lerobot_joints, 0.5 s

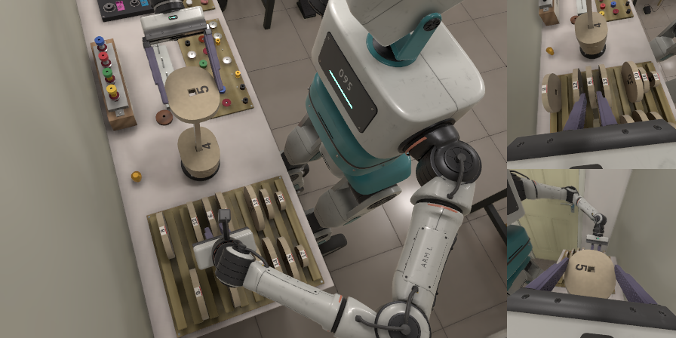R joints 123 68 -119 108 -23 54 -69, 432 -132 357, 5 87 -49, 100 -6 0, 110. L joints 83 46 -97 94 -71 58 126, 475 114 106, -3 -50 -86, -100 7 0, 26. Torso joints 365. Base. Camera 553 338 1057, -23 -33 -92, -92 39 8
{"right_j1.pos": 122.7, "right_j2.pos": 67.9, "right_j3.pos": -119.0, "right_j4.pos": 108.1, "right_j5.pos": -23.4, "right_j6.pos": 54.3, "right_j7.pos": -69.4, "right_grip.pos": 86, "left_j1.pos": 82.7, "left_j2.pos": 46.3, "left_j3.pos": -97.1, "left_j4.pos": 94.3, "left_j5.pos": -71.5, "left_j6.pos": 58.1, "left_j7.pos": 125.5, "left_grip.pos": 20, "t1.pos": 365.0, "forward.pos": 0.0, "left.pos": 0.0, "turn_left.pos": 0.0}

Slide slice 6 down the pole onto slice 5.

{"right_j1.pos": 118.6, "right_j2.pos": 68.4, "right_j3.pos": -119.3, "right_j4.pos": 109.1, "right_j5.pos": -24.2, "right_j6.pos": 51.7, "right_j7.pos": -72.6, "right_grip.pos": 82, "left_j1.pos": 79.8, "left_j2.pos": 43.4, "left_j3.pos": -98.5, "left_j4.pos": 93.2, "left_j5.pos": -74.2, "left_j6.pos": 54.1, "left_j7.pos": 127.3, "left_grip.pos": 20, "t1.pos": 365.0, "forward.pos": 0.1, "left.pos": 0.0, "turn_left.pos": 0.0}
